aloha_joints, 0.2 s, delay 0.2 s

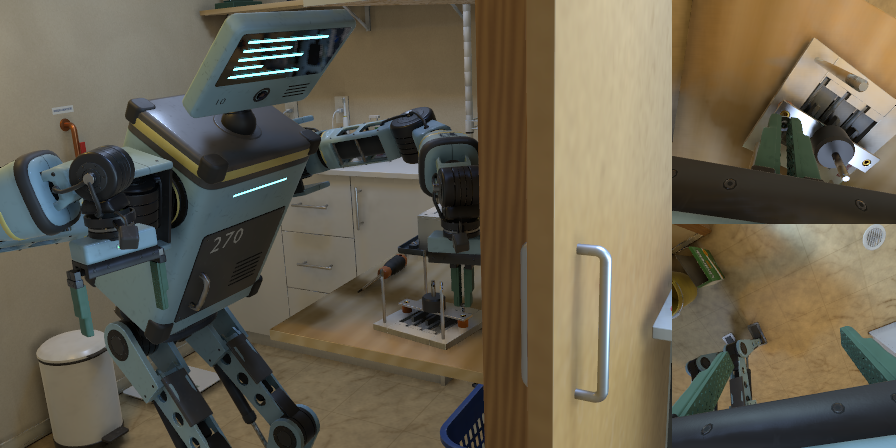R joints 109 104 -56 129 107 -105 39, 295 -467 172, 0 0 -100, -19 -98 0, 110. L joints 133 5 -110 64 -71 79 155, 601 24 64, 0 1 -100, -98 -19 0, 8. Torso joints 353. Base. Camera 1112 -1091 542, -55 79 -26, 83 55 -7
[2.313, 0.090, -1.913, 1.110, -1.242, 1.386, 2.710, 0.07, 1.898, 1.820, -0.980, 2.255, 1.861, -1.827, 0.677, 1.00, 0.353, 0.000, 0.000, 0.000]

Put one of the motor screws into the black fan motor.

[2.302, 0.088, -1.918, 1.112, -1.249, 1.375, 2.714, 0.00, 1.898, 1.820, -0.980, 2.255, 1.861, -1.827, 0.677, 1.00, 0.353, 0.000, 0.000, 0.000]
